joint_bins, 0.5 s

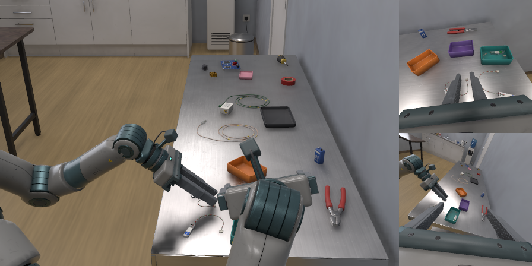R joints 18 51 25 120 -89 83 -29, 563 -404 1090, 67 60 -43, 72 -66 21, 128. L joints 41 2 -46 104 -157 78 16, 666 -149 882, 56 -53 -64, -68 -73 0, 26. Torso joints 660. Camera -13 -864 1576, 59 66 -46, 74 -67 -1

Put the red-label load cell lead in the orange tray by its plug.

128 128 128 128 128 128 128 255 126 128 126 123 126 122 127 52 128
